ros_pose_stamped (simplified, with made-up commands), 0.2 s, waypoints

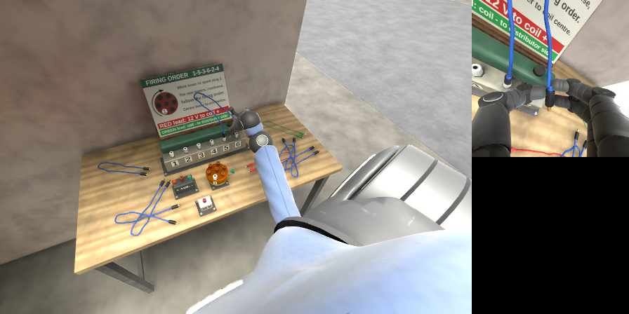R 749 -570 202, 68 -34 -65, -1 -89 45, 6, tips 0 -17 158, 15 8 160, -15 15 159. Base. Head -38 50. Camera 115 -54 899, 50 -40 -77, -62 -78 0
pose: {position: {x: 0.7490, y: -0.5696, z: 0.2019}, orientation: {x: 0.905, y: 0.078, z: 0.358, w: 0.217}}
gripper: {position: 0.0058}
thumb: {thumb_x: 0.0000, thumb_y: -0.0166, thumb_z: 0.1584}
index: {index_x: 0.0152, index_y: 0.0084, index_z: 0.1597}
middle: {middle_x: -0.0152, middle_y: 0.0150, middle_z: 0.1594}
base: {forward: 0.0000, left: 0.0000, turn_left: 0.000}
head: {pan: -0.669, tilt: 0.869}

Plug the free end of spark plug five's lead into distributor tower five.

pose: {position: {x: 0.7387, y: -0.5254, z: 0.2110}, orientation: {x: 0.884, y: 0.025, z: 0.415, w: 0.215}}
gripper: {position: 0.0000}
thumb: {thumb_x: 0.0000, thumb_y: 0.0008, thumb_z: 0.1483}
index: {index_x: 0.0152, index_y: -0.0055, index_z: 0.1523}
middle: {middle_x: -0.0152, middle_y: 0.0017, middle_z: 0.1530}
base: {forward: -0.0005, left: -0.0002, turn_left: 0.000}
head: {pan: -0.665, tilt: 0.870}
